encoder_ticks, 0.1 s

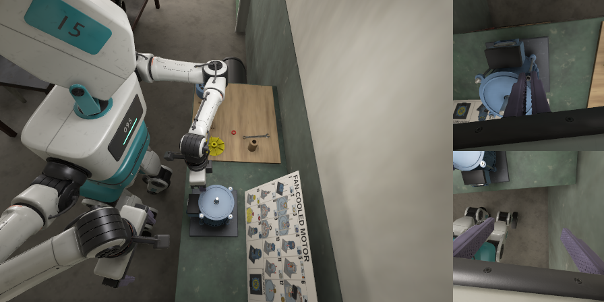R joints -3 123 35 115 -47 99 -139, 309 -315 357, 0 0 -100, 0 -100 0, 128. L joints 96 8 -86 100 89 -89 -73, 402 -58 179, 14 -9 -99, -26 96 -12, 9. Torso joints 373. Base. Camera 475 -338 1019, -2 47 -88, 97 22 9
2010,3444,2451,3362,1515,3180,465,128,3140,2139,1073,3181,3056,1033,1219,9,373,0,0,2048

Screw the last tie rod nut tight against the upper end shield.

2009,3445,2451,3360,1516,3180,464,128,3148,2141,1065,3185,3059,1044,1042,0,372,0,0,2048
